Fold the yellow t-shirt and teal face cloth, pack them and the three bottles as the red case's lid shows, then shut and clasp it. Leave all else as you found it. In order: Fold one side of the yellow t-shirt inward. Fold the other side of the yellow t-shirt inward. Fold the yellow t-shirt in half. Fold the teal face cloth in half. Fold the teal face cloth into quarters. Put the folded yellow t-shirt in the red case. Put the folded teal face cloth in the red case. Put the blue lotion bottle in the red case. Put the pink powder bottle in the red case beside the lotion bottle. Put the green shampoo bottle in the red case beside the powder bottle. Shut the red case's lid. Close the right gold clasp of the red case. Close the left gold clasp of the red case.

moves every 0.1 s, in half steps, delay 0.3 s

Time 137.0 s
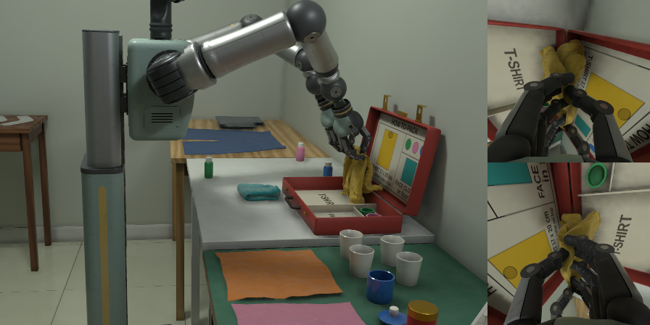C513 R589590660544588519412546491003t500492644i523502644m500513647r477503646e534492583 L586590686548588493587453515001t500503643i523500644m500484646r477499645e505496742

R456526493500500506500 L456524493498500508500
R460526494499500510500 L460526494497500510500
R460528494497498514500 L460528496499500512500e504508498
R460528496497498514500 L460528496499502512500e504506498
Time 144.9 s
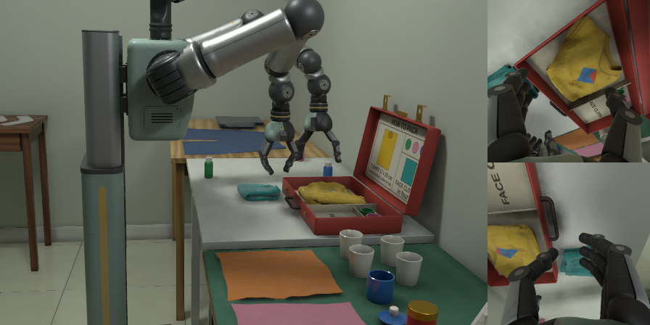C513 R526599651500600502401500487033t500474645i523525647m500525647r477524647e533489586 L563597683502599489586492449126t500573645i523427647m500427646r477429647e507492734

R466504524 L526498500494524494500
R468504526 L526500500494524494500e510522501
R468506528 L526500500496524494500e510522499
R470506530498500500500 L528500502496524494500
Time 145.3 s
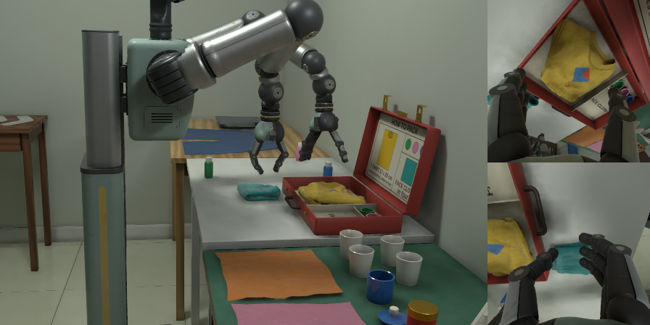C513 R519600656500600501401500486033t500474645i523525647m500525647r477524647e533490594 L569597683504599485574487434126t500576645i523426647m500426646r477426647e507493733

R470506530 L528500500494524494500
R474508530 L524500499494524494500e508518495
R476512531 L522498499496524494500e510522495
R478514531 L520498499496524494500
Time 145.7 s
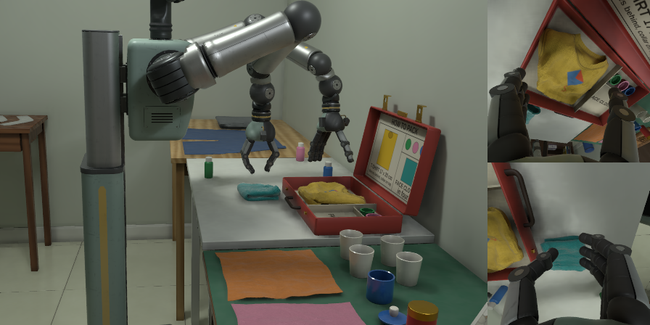C513 R513601662500600500401500487033t500474645i523525647m500525647r477524647e533491600 L575597683505598481562482423126t500576645i523426647m500426646r477426647e509495732

R480516531 L516502501494524494500
R480518529 L512502501494524494500
R482520529e494512540 L508502500496524494500e506516500
R482520529e494512540 L502506500497524492500e506522506
